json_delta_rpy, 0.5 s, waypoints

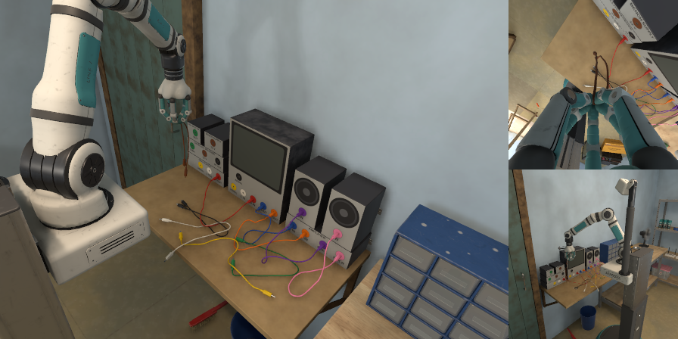R 506 271 348, 0 -1 -100, -18 -98 1, 3, tips 0 -10 144, 10 -4 143, 6 8 144, -5 6 143, -9 -4 143. Base. Camera -96 -623 853, 63 55 -55, 69 -72 7

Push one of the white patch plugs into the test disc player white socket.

{"arm": {"position": {"x": 30.2, "y": 96.2, "z": -26.1}, "rotation": {"roll": 0.0, "pitch": -0.2, "yaw": -2.9}, "grip": 0.00, "thumb": {"thumb_x": 0.0, "thumb_y": 6.9, "thumb_z": -4.1}, "index": {"index_x": -11.5, "index_y": 5.2, "index_z": -7.6}, "middle": {"middle_x": -7.6, "middle_y": -10.1, "middle_z": -7.9}, "ring": {"ring_x": 7.0, "ring_y": -9.4, "ring_z": -7.1}, "little": {"little_x": 11.4, "little_y": 4.6, "little_z": -7.3}}, "base": {"forward": 0.2, "left": 0.0, "turn_left": 0.0}}
